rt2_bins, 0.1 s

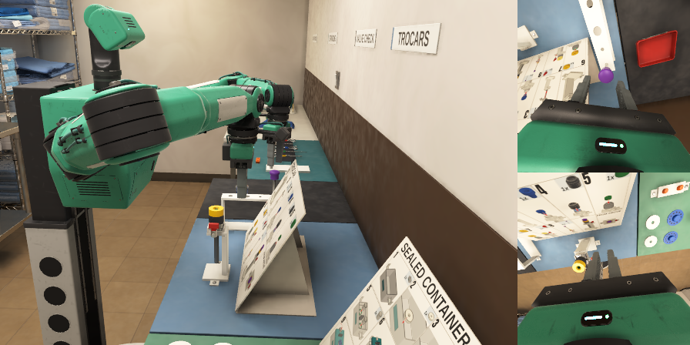R 433 -216 282, 0 0 -100, -1 -100 0, 15. L 514 177 244, -3 -4 -100, 45 89 -5, 50. Base. Camera 487 -1124 623, -2 95 -31, 100 3 2

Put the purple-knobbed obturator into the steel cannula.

0 141 118 133 128 128 128 220 128 129 128 129 127 128 139 128 128 128
